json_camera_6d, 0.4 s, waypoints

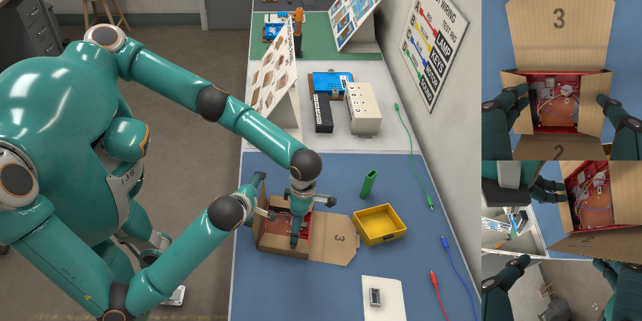R 40 94 971, 30 -5 95, -29 95 14, 97, tips 0 -57 146, 12 57 147, -12 56 146. L 153 168 994, 4 67 74, -27 72 -64, 105, tips 0 63 146, 12 -59 147, -12 -59 147. Base. Camera 881, -3 -70 -72
{"right": {"position": [0.040, 0.094, 0.971], "rotation": [0.911, 0.313, -0.268, -0.286, 0.948, 0.138], "gripper": 0.097, "thumb": [0.000, -0.057, 0.146], "index": [0.012, 0.057, 0.147], "middle": [-0.012, 0.056, 0.146]}, "left": {"position": [0.153, 0.168, 0.994], "rotation": [0.962, 0.175, -0.211, -0.271, 0.719, -0.640], "gripper": 0.105, "thumb": [0.000, 0.063, 0.146], "index": [0.012, -0.059, 0.147], "middle": [-0.012, -0.059, 0.147]}, "base": [0.000, 0.000, 0.000]}

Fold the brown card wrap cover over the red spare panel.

{"right": {"position": [0.046, 0.091, 0.966], "rotation": [0.912, 0.313, -0.267, -0.285, 0.949, 0.137], "gripper": 0.096, "thumb": [0.000, -0.057, 0.145], "index": [0.012, 0.055, 0.147], "middle": [-0.012, 0.057, 0.146]}, "left": {"position": [0.153, 0.172, 1.002], "rotation": [0.960, 0.180, -0.216, -0.280, 0.699, -0.658], "gripper": 0.101, "thumb": [0.000, 0.058, 0.147], "index": [0.012, -0.059, 0.147], "middle": [-0.012, -0.059, 0.148]}, "base": [0.000, 0.000, 0.000]}
